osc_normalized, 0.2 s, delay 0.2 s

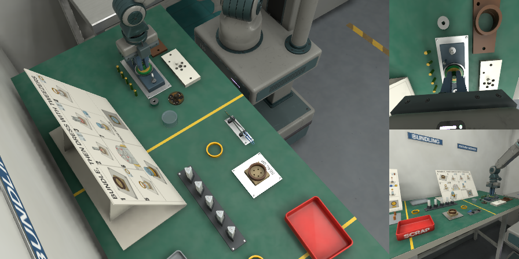R 433 2 47, 0 -1 -100, -100 -1 0, 10. Camera 697 757 980, -25 -44 -86, -83 56 -5

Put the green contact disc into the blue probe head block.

[0.000, 0.000, -0.006, 0.000, 0.000, 0.000, 0.88]
